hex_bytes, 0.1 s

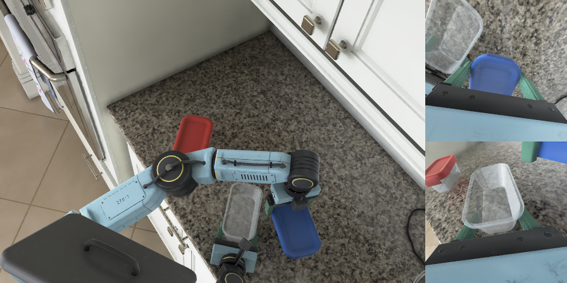R 116 1180 434, 18 44 88, 98 0 -20, 77. L 241 1101 472, 1 100 0, 97 -1 25, 97. Camera 1198, 3 85 52, 100 -4 0

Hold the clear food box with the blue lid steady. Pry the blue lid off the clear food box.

80080080080080080062C7D382E8CA7FE8007DC350
